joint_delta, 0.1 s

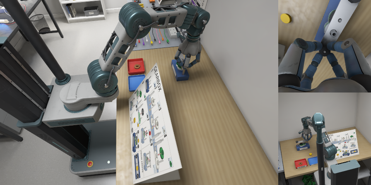R joints 2 -20 33 76 0 72 39, 657 137 976, 0 0 -100, 94 -35 0, 24, tips 0 -21 158, 21 0 158, 0 22 158, -21 0 157. Torso joints 580. Base. Camera 372 -467 1553, 1 61 -80, 99 -9 -5

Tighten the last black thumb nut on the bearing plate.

R470541494509497497772486t500513494i481500491m500481491r517500492 B500500500
